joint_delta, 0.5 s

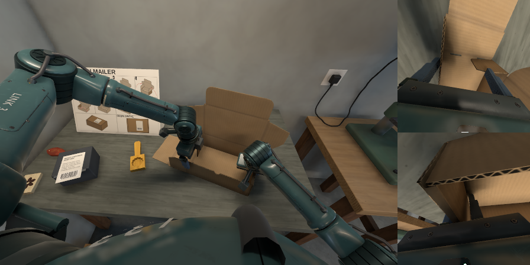R joints 32 14 -53 92 12 -94 56, 487 -93 28, 36 -15 -92, 13 99 -11, 23. L joints 92 33 -121 100 74 -55 -22, 473 145 75, 19 -2 -98, 97 -12 19, 102. Torso joints 379. Base. Head 15 46. Camera 106 21 588, 67 18 -72, 26 -96 0

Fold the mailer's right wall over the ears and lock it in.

R483512535507543543490485 L517516506529516477510490 B500500500
